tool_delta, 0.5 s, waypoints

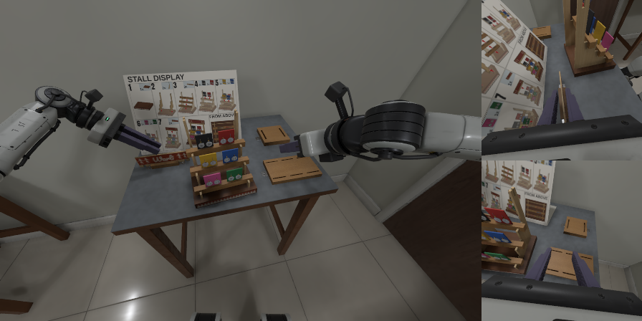R 155 302 373, -21 69 70, 96 0 29, 53. L -299 361 438, 69 70 15, 21 0 -98, 20. Base. Head 1 44. Camera 1248, 0 69 72, 100 0 0

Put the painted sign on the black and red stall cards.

R500500500500500500500 L469499532500499500500
